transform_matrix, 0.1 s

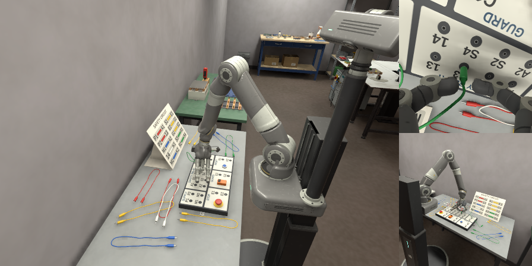R 432 -223 930, 13 4 -99, -28 96 0, 17, tips 0 -21 158, 30 125 157, 0 19 160, -30 125 157. Base. Camera 303 886 1844, 10 -85 -51, -99 -13 2
matrix: -0.950 -0.282 0.133 0.432 -0.280 0.959 0.036 -0.223 -0.138 -0.003 -0.990 0.930; gripper: 0.017; thumb: 0.000 -0.021 0.158; index: 0.030 0.125 0.157; middle: 0.000 0.019 0.160; ring: -0.030 0.125 0.157
base: 0.000 0.000 0.000

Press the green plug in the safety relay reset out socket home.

matrix: -0.950 -0.282 0.133 0.431 -0.280 0.959 0.036 -0.223 -0.138 -0.003 -0.990 0.930; gripper: 0.008; thumb: 0.000 -0.016 0.158; middle: 0.000 0.014 0.160; ring: -0.030 0.125 0.156
